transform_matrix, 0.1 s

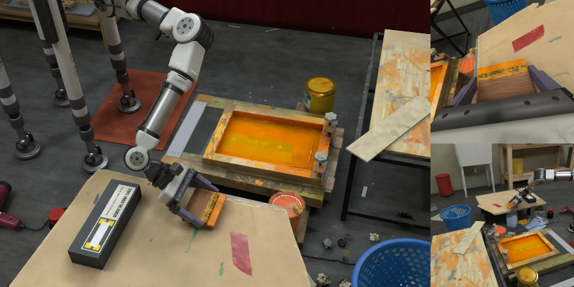R 649 -490 277, 82 -6 -57, -8 -100 0, 107. Base. Camera 958 -1358 1359, -22 70 -68, 97 25 -5
matrix: 0.571 -0.078 0.817 0.649 -0.045 -0.997 -0.064 -0.490 0.820 0.000 -0.573 0.277; gripper: 0.107
base: 0.000 0.000 0.000

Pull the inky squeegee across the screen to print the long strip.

matrix: 0.570 -0.077 0.818 0.649 -0.045 -0.997 -0.062 -0.490 0.821 -0.001 -0.572 0.295; gripper: 0.095
